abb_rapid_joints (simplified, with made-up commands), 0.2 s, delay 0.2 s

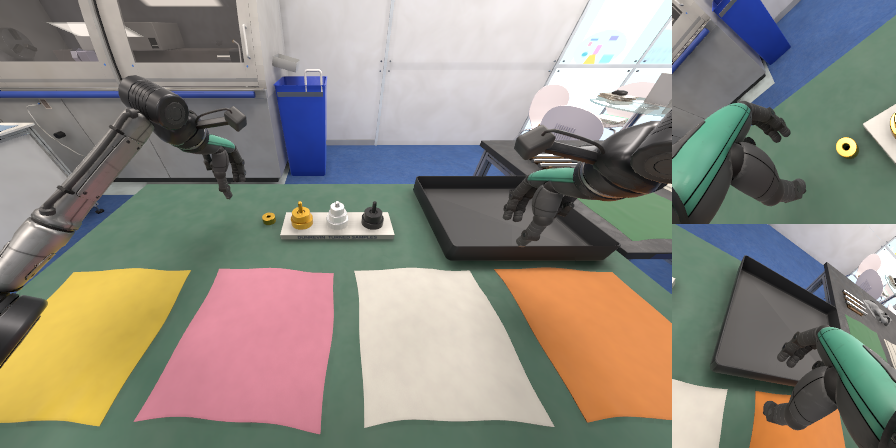R joints 96 84 -69 129 -115 84 -117, 483 -321 134, 1 0 -100, 95 -32 0, 52, tips 15 13 124, 23 80 125, 6 81 125, -10 40 66, -22 39 60. L joints 72 40 -36 92 45 -89 28, 646 239 121, 0 0 -100, -100 1 0, 56, tips 16 -11 125, 23 -82 125, 6 -83 126, -10 -40 66, -21 -39 59. Torso joints 166. Base. Head 0 28. Camera 190 0 395, 75 0 -66, 0 -100 0
T_ROB_R: MoveAbsJ [96.3,84.1,-69.1,128.8,-114.7,84.2,-117.3], v10, fine, tool0;
T_ROB_R: g_MoveTo 52.4;
T_ROB_R: Set_thumb [15.2,13.3,124.2];
T_ROB_R: Set_index [23.4,80.4,125.4];
T_ROB_R: Set_middle [6.4,80.9,125.1];
T_ROB_R: Set_ring [-10.3,40.2,65.9];
T_ROB_R: Set_little [-21.6,39.0,59.8];
T_ROB_L: MoveAbsJ [72.4,39.7,-36.1,92.4,44.9,-89.2,28.3], v10, fine, tool0;
T_ROB_L: g_MoveTo 56.3;
T_ROB_L: Set_thumb [15.5,-11.1,124.6];
T_ROB_L: Set_index [23.4,-81.9,125.5];
T_ROB_L: Set_middle [6.5,-82.8,125.8];
T_ROB_L: Set_ring [-9.8,-40.2,65.8];
T_ROB_L: Set_little [-21.0,-38.7,59.1];
Set_torso [166.4];
Set_base [0.0,0.0,0.0];
Set_head [0.0,28.1];

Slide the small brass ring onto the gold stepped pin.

T_ROB_R: MoveAbsJ [94.7,102.2,-68.0,132.2,-110.4,77.9,-123.3], v400, fine, tool0;
T_ROB_R: g_MoveTo 52.1;
T_ROB_R: Set_thumb [14.5,13.0,124.2];
T_ROB_R: Set_middle [6.5,81.4,125.1];
T_ROB_R: Set_ring [-10.3,40.1,65.9];
T_ROB_R: Set_little [-20.6,38.8,59.2];
T_ROB_L: MoveAbsJ [72.6,36.7,-38.0,92.3,42.4,-89.4,30.9], v80, fine, tool0;
T_ROB_L: g_MoveTo 56.6;
T_ROB_L: Set_thumb [15.5,-10.6,124.6];
T_ROB_L: Set_index [23.4,-82.1,125.5];
T_ROB_L: Set_middle [6.5,-83.0,125.8];
T_ROB_L: Set_ring [-9.8,-40.3,65.4];
T_ROB_L: Set_little [-20.7,-38.7,59.2];
Set_base [0.0,0.2,0.0];
